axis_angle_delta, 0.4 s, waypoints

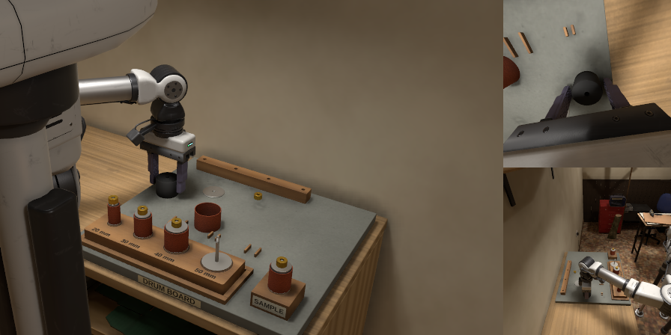R 724 136 852, 0 0 -100, 1 100 0, 60. Base. Camera -163 -486 1455, 80 38 -46, 46 -89 7

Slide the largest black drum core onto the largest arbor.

position: 0.0 0.0 0.0; rotation: -0.90 0.04 -0.43 0.2; gripper: 4.5
base: 0.0 0.0 0.0
